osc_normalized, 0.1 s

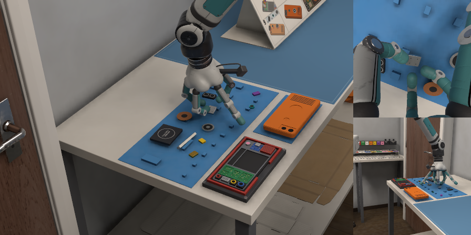R 658 115 22, 0 -23 -97, 43 88 -20, 28, tips 0 -22 133, 110 -35 132, 13 18 132, -13 18 132, -109 -35 133. Base. Camera -211 1068 874, 60 -57 -57, -72 -69 -6

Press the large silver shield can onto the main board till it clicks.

[0.000, 0.000, 0.000, 0.000, 0.000, 0.000, 0.64, 0.000, 0.000, 0.000, 0.000, 0.000, 0.000, 0.000, 0.000, 0.000, 0.000, 0.000, 0.000, 0.000, 0.000, 0.000, 0.000, 0.000, 0.000]
